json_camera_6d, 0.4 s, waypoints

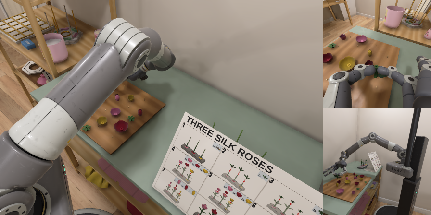R -216 -148 1049, -79 17 59, 31 -72 62, 4, tips 0 -16 158, 30 110 168, 0 11 161, -30 116 164. Camera 764, 3 -67 -74
{"arm": {"position": [-0.216, -0.148, 1.049], "rotation": [-0.532, -0.672, -0.515, 0.305, -0.720, 0.624], "gripper": 0.004, "thumb": [0.000, -0.016, 0.158], "index": [0.030, 0.110, 0.168], "middle": [0.000, 0.011, 0.161], "ring": [-0.030, 0.116, 0.164]}}

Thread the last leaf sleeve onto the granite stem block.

{"arm": {"position": [-0.208, -0.171, 1.049], "rotation": [-0.346, -0.710, -0.613, 0.333, -0.704, 0.628], "gripper": 0.000, "thumb": [0.000, -0.014, 0.157], "index": [0.030, 0.102, 0.173], "middle": [0.000, 0.005, 0.158], "ring": [-0.030, 0.112, 0.167]}}
